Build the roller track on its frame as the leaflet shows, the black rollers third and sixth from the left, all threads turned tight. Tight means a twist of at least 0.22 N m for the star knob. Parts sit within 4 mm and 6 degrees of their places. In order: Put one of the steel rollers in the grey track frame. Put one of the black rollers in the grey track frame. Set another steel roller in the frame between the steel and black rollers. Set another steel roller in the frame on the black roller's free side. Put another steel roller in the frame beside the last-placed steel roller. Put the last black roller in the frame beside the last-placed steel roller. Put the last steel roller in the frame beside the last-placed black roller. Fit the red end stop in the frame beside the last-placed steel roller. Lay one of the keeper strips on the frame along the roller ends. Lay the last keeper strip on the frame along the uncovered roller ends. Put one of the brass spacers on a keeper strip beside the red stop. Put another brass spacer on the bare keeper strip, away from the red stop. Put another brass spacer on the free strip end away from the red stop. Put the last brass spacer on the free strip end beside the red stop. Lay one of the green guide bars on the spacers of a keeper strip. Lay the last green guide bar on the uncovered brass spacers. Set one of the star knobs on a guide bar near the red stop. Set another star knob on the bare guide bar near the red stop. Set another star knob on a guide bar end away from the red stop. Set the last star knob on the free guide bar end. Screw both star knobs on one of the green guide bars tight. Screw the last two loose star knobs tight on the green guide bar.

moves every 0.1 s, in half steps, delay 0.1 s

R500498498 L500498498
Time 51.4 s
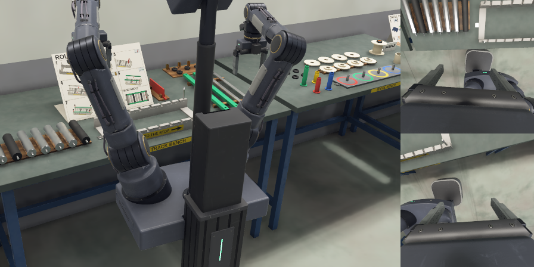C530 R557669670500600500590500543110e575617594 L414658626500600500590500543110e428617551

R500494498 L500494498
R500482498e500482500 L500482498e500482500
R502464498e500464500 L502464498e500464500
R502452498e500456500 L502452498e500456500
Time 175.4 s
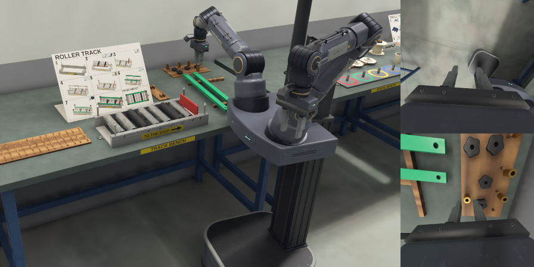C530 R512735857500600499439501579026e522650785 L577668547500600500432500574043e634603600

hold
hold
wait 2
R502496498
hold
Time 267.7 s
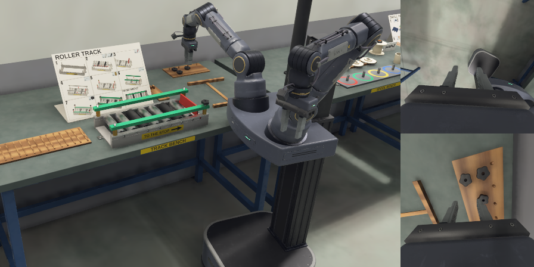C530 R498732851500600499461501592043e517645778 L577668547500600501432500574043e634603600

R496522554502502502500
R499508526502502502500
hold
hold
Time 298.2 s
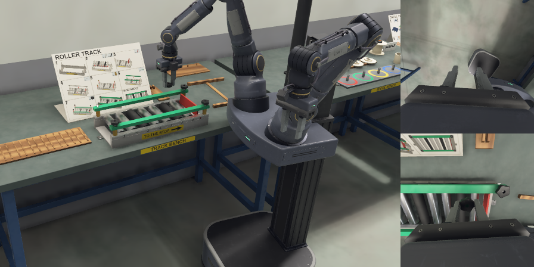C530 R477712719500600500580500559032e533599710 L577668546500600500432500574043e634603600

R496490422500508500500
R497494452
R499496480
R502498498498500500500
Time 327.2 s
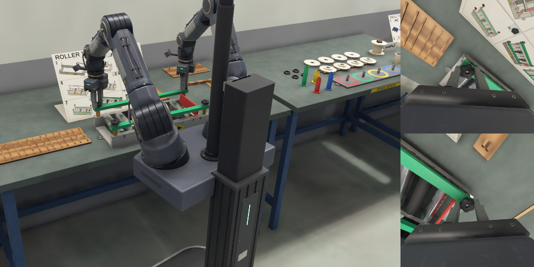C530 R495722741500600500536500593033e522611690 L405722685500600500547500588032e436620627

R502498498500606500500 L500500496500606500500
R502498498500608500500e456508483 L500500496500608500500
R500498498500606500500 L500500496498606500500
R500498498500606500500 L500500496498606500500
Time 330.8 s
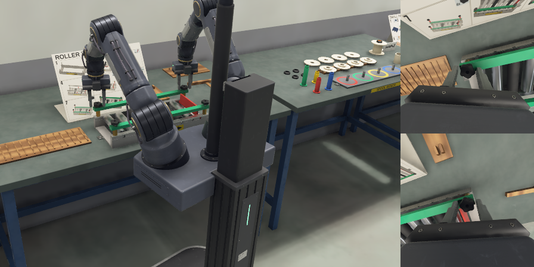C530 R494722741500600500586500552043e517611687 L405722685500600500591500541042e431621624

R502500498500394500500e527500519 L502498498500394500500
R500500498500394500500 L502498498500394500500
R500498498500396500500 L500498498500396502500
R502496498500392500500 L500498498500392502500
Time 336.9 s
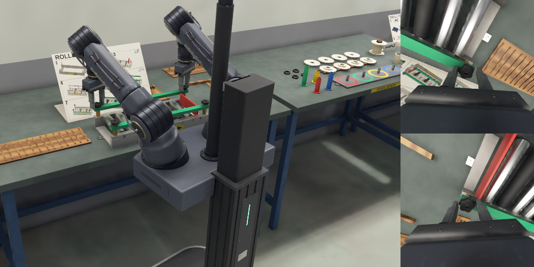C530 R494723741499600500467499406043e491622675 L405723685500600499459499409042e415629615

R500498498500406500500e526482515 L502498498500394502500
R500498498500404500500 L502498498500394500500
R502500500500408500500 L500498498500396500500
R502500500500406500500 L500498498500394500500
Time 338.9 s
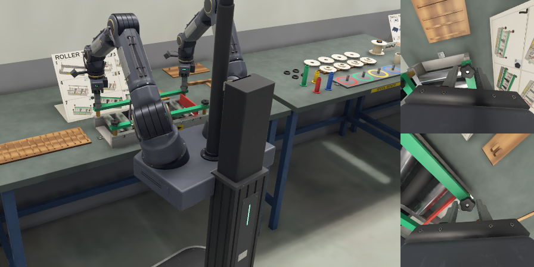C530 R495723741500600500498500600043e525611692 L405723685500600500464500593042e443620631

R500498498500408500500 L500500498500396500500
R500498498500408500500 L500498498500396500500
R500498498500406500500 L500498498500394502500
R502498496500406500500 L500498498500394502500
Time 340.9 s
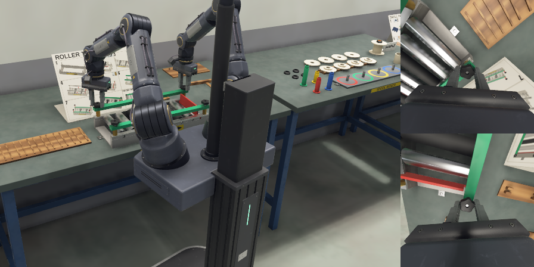C530 R495723741499600500430500571033e532612695 L405723685500600500407500536032e452622637

R500498496500588500500 L500498498500606500500
R500498498500590500500 L502498498500606500500
R500498498500594500500 L502498498500608500500
R500498498500592500500e464502487 L502498498500606498500
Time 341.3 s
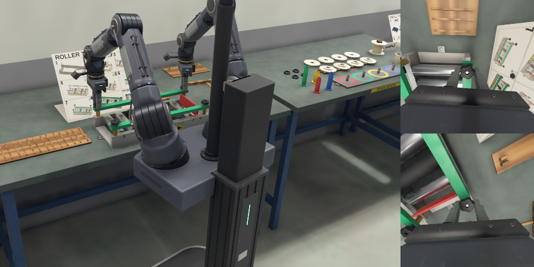C530 R495723741500600500500500600033e526611692 L405723685499600500471500596032e443620631

R500498498498590500500 L502498496500604498500
R500498498498590500500 L502498496500606498500
R500498498500590500500 L502498496500606498500
R500498498500590500500 L502498496500606498500
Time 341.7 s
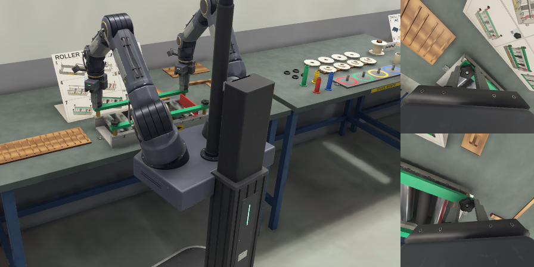C530 R495723741500600500557500582033e521611689 L405723685500600500541500591032e438620628

R500498498500590500500 L502498496500606498500
R500498498500590500500 L502498496498606500500
R500498498500592500500e460510485 L502498496498608500500
R500498498500590500500 L502498494498606500500
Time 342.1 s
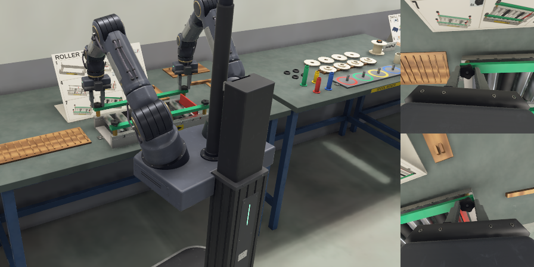C530 R495723741500600500598500518033e512612685 L405723685500600500597500524032e429621623

R500498498500590500500 L500498494498606500500
R502498498500592500500 L500498494498606500500
R502500498500590500500 L500498494498606500500
R502500498500590500500 L500498494498606500500
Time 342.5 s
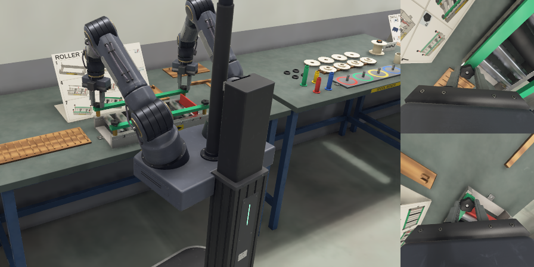C530 R494723741500600500587500451033e505614681 L405723685500600500584500445032e424624620

R502500498500590500500e458522485 L500498494498604500500
R502500498500590500500 L500498496498606500500
R502500498500592500500 L498500496498608500500
R502500498500592500500 L498500496498608500500
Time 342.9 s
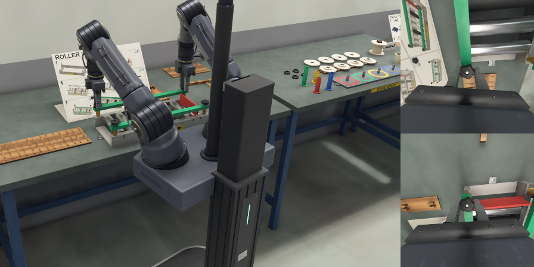C530 R494723741499600500536500407033e497618678 L405723685500600500519500402032e418627617

R502500498498592500500 L498500496500606500500
R502500498498572500500 L498500496500584500500
R502500498500534498500 L498498496500538500500
L498498496498512500500
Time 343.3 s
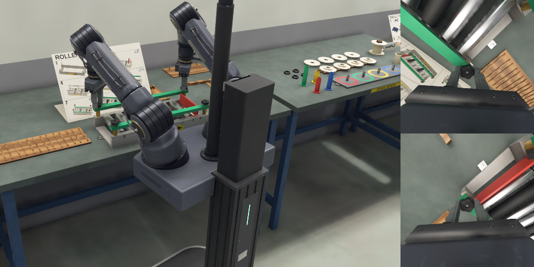C530 R494723741500600500488500401033e493621676 L405723685500600500463500407033e415629615

hold
hold
R502498498500502500510 L500498496500500500510
hold
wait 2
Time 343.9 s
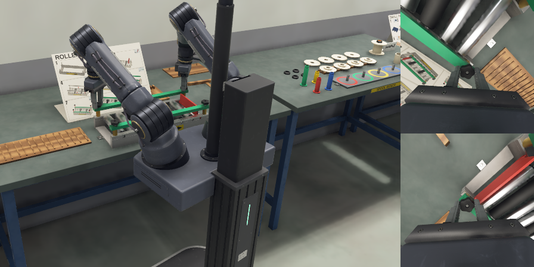C530 R495723741500600500488500401037e492621676 L405723685500600500462500408032e415629615

hold
R500500498
R500484498500498500500 L502486498
R502458496500496500500 L502460498500498500500
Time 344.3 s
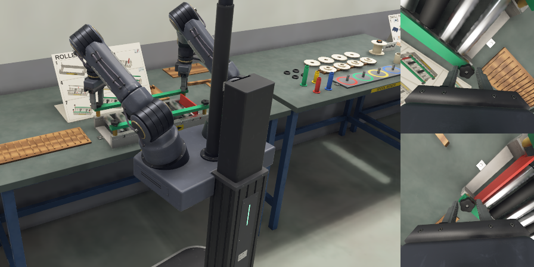C530 R495723741500600500487500401043e492621676 L405723684500600500462500408042e415629615

R506438492500478500500e517472478 L506442492500480500500
R512432484500450500500 L515440482500452500500
R515436480500428500500 L521446475500430500500
R519450479500420500500 L523458471500422500500
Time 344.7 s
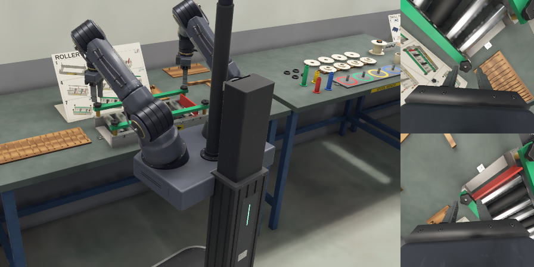C530 R496710739500600500514500401043e500612670 L406711682500600500486500401042e419620610

R521462479500420500500 L523470469500422500500
R521470477500420500500 L523476467498420500500
R521476477500418500500 L523480461498418500500
R523482477500418500500 L523484459500420500500
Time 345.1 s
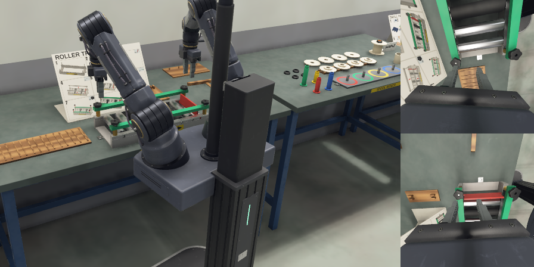C530 R500702735500600500569500427043e514603667 L411705675500600499545500411042e426612605

R525486477500418500500e554478494 L523488455500420500500
R527490475500418498500 L523490451500420500500
R527492475500418498500 L523494449500418500500
R527496475500420500500 L523498451500420500500
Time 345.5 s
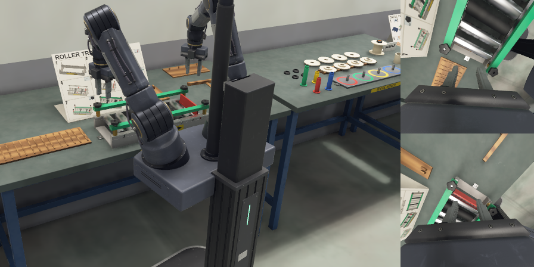C530 R505700730500600500597500474043e524599666 L416703667500600500584500446042e431607599

R527500473500420500500 L523504453500422500500
R527502471500420500500 L525510457500422498500
R525504469498418500500 L525516459500420498500
R523510467500418500500 L525520463498418500500
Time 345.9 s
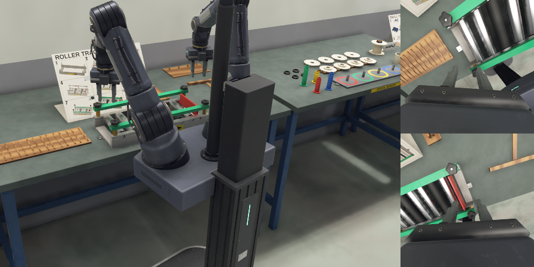C530 R510700725500600500594500535043e538596666 L421704657500600500600500504042e437602592

R521514465500420500500 L525524467498420500500
R519518461500418500500 L527530467500420500500
R515522458500420500500 L523528471500430500500
R515528454500418500500 L519522477500444500500
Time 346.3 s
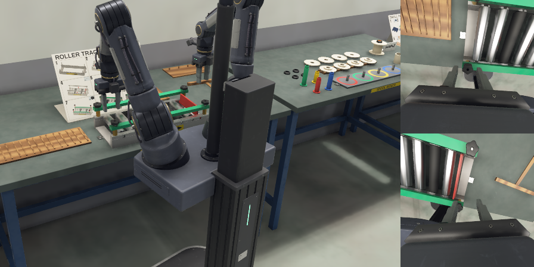C530 R515703716500600500549500587043e552596666 L427710648500600500575500566042e442600591

R513530452500418500500 L512514486500466500500
R511530452500418500500 L504506494500486500500
R509528458500428500500
R509522466500444500500 L500498498
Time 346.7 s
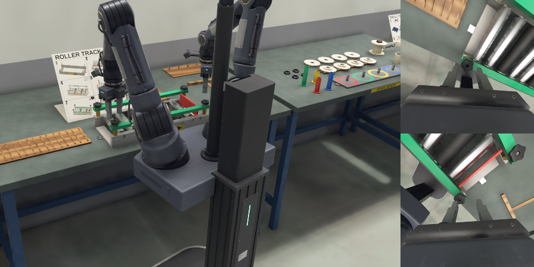C530 R518710706500600500489500599043e557597666 L429713646500600500559500581042e443600592

R507512478500466500500
hold
R502500496500498500500
R500500498500500500500
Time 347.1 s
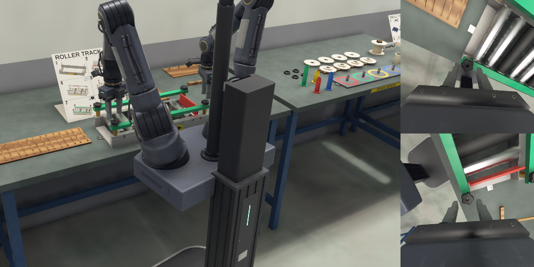C530 R519713703500600500468500595043e558597666 L429713646500600500559500581042e443600591

hold
hold
R502516498e470498503 L502520498
R500534498500502500500 L502538498
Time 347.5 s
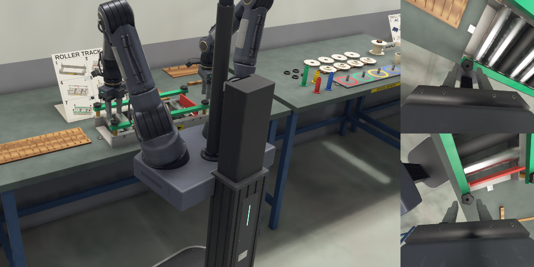C530 R519713703500600500468500595043e558597666 L429713646500600500559500581042e443600591

R498538500 L502540498
R500532498 L502532498
R502516496 L502516498
hold
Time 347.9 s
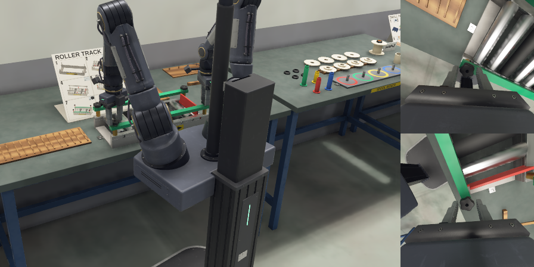C530 R519721703500600500468500595043e546597670 L429721646500600500559500581042e441602598

hold
hold
R500498500500500500486 L500498498500500500486
hold
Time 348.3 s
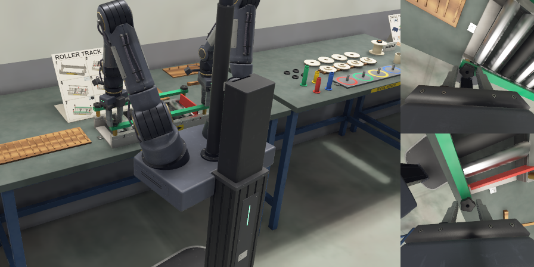C530 R519721703500600500468500595043e546597670 L429721646500600500559500581042e441602598

R502500498
hold
hold
hold
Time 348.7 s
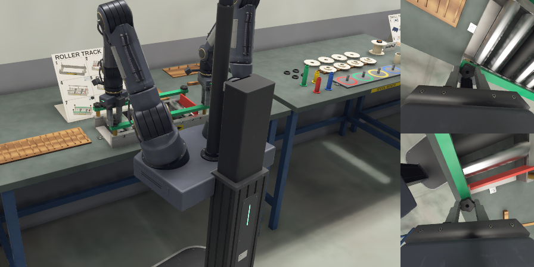C530 R519721703500600500468500595033e546597670 L429721646500600500559500581033e441602598

R500498498500508500500 L500500498502506500500
R500498498500544500495 L500500498502538500495
R500498498500584500500 L500500498500574500500
R500498498500604500500 L500500498500592500500
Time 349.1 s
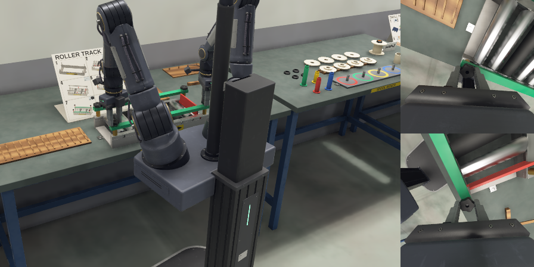C530 R519721703500600500491500600033e544597669 L429721646500600500574500567032e439603597

R500498498500606500500e464498483 L500500498500594500500
R500498498500606500500 L500500498500592500500
R500498498500606498500 L500500498500594500500
R500498498500606500500 L502500498500592500500
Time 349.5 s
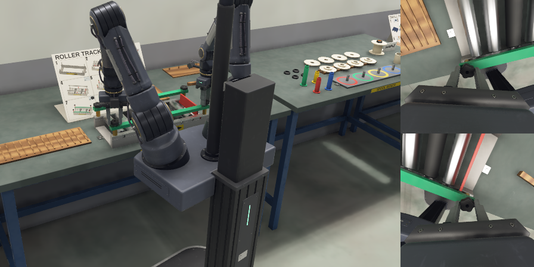C530 R519721703500600500558500582033e538596666 L429721646500600500599500512032e435604595

R500500498500608500500 L502500498500594500500
R502500498500606500500e443506476 L502500498500594500500
R500500498500606500500 L502500498500594500500
R500500498500608498500 L502500498500594500500
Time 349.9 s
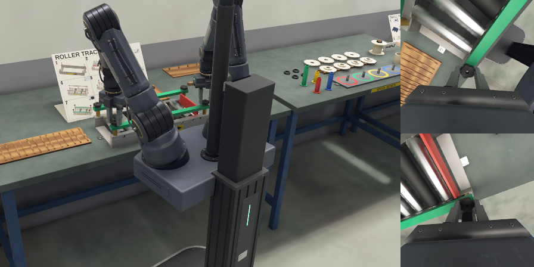C530 R519721703500600500600500505033e525598660 L429721646500600500578500437032e430606592

R500500498500604500500 L502500498500592500500
R500500498500604500500 L502500498500592500500
R500500498500604498500 L502500498500590500500
R500500498500604500500 L502500498500592500500
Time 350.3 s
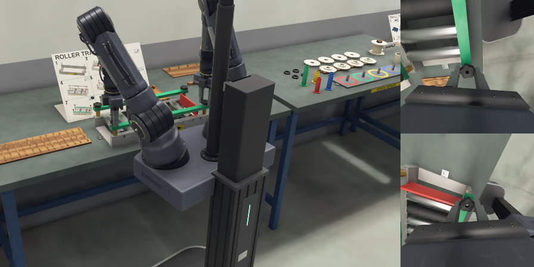C530 R519721703500600500579500439033e516600656 L429722646500600500527500404032e427608591

R500500498500604500500 L502500498500594500500
R500500498500606500500 L502500498500594500500
R500500498500606500500 L502500496500592500500
R500500498500604500500 L502500496500590500500
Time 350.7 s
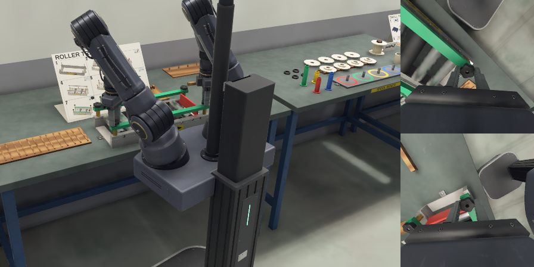C530 R519722703500600500500500400033e499608650 L429722646500600500450500413032e421611588

R500500498500596500510 L502500496500584500510
R500498498500562500500 L502500496500554500500
R500498498500520500500 L502500496500518500500
hold
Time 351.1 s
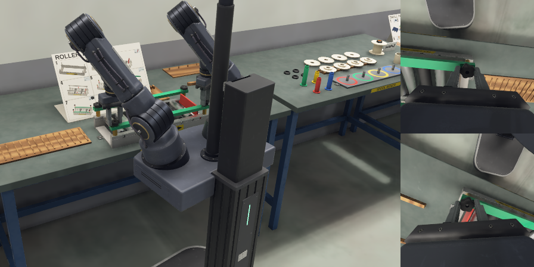C530 R519722703500600500446500416033e491614648 L429722646500600500415500447032e419613587

hold
hold
hold
hold
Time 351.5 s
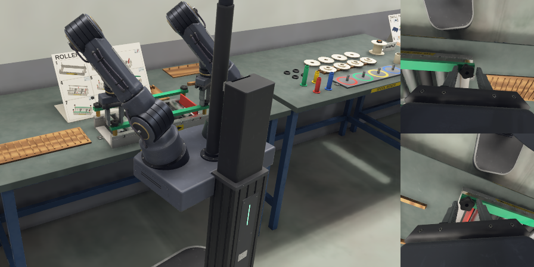C530 R518721703500600500446500416043e491614648 L429722646500600500415500448042e419613587

R502500498500492500500 L500498500500492500500
R502500498500456500500e518486509 L500498500500456500500
R502500498500416500500 L502500500500416500500
R504500498500398500500 L504498500500398500500
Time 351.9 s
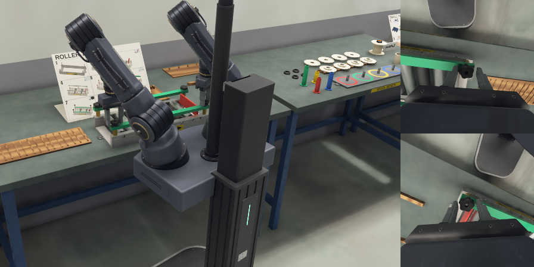C530 R518721703500600500468500405043e496610649 L429722646500600500429500429042e421611588

R504500500500394500500 L502498500500394500500
R502498500500394500500 L502498500500394500500
R500498500500394500500 L502498498500394500500
R502498498500396500500 L502498498500394500500
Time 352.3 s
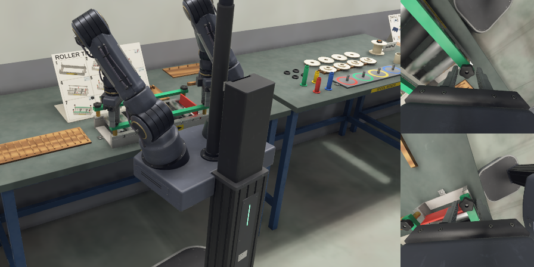C530 R519722703500600500546500411043e510602654 L429722646500600500502500400042e426608590

R502498498500394500500 L502500500500394500500
R502500498500394500500 L502500500498394500500
R502500500500396500500e549488523 L500498498500394500500
R502498500500396500500 L500498498500396500500
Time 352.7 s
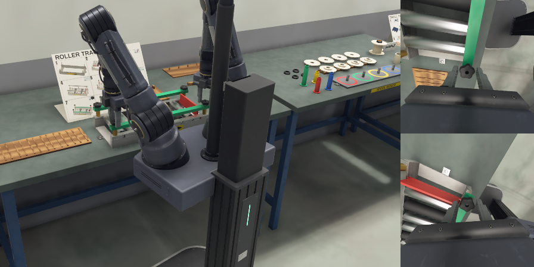C530 R519722703500600500596500473043e523598659 L429722646501600500574499433042e430606593

R500498498500398500500 L502498498500396500500
R500500498500396500500 L502500500500396500500
R502500498500396500500 L502500498500396500500
R502498498500396500500 L502498498498396500500
